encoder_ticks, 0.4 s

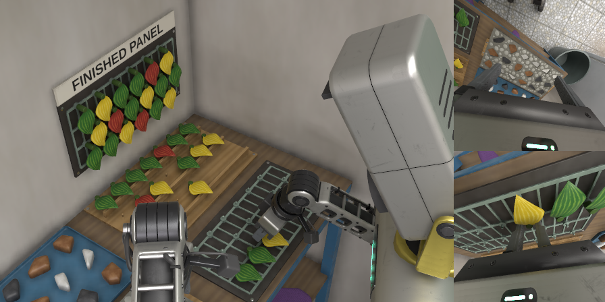R joints -18 12 7 138 6 -98 24, 321 -299 27, 40 -14 -91, 37 93 3, 24. L joints 109 37 -85 108 109 -101 73, 385 123 300, 0 0 -100, 0 100 0, 110. Torso joints 472. Base. Camera 197 544 1042, 18 -72 -67, -97 -23 -1
1849,2189,2130,3621,2120,935,2323,24,3284,2474,1082,3277,3293,903,2881,110,472,0,0,2048

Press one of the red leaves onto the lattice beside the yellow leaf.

1863,2192,2132,3620,2126,922,2322,24,3283,2474,1081,3277,3293,904,2880,110,472,0,0,2048
